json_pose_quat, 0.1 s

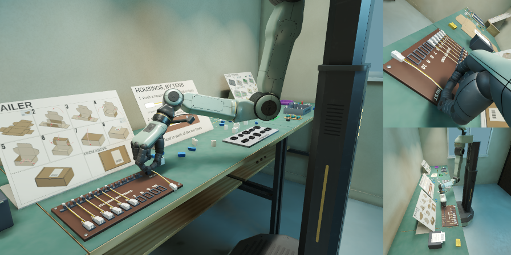R 362 416 802, 0 11 -99, 4 99 11, 0, tips 27 50 129, 25 64 131, 8 54 76, -14 51 68. Base. Camera -207 944 1157, 57 -78 -26, -81 -59 -2
{"arm": {"position": [0.362, 0.416, 0.802], "rotation": [0.001, -0.021, -0.998, -0.055], "gripper": 0.000, "thumb": [0.027, 0.050, 0.129], "index": [0.025, 0.064, 0.131], "middle": [0.008, 0.054, 0.076], "ring": [-0.014, 0.051, 0.068]}, "base": [0.000, 0.000, 0.000]}

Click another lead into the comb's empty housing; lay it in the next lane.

{"arm": {"position": [0.366, 0.415, 0.802], "rotation": [0.001, -0.022, -0.998, -0.055], "thumb": [0.027, 0.061, 0.122], "index": [0.027, 0.054, 0.126]}}
